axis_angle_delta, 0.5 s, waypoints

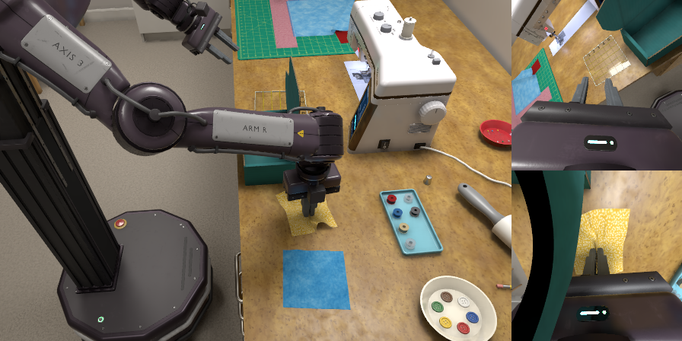R 548 -203 773, 0 0 -100, 99 14 0, 2. L 395 212 936, 71 -1 -71, -51 -71 -50, 30. Base. Camera 412 -746 1484, 3 69 -72, 100 -7 -3

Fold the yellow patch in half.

right position: 0.0 -0.1 3.2; rotation: 0.10 -0.99 -0.08 5.1; gripper: 0.5
left position: 0.1 0.0 0.0; rotation: 0.45 -0.86 -0.23 0.2
base: 0.0 0.0 0.0
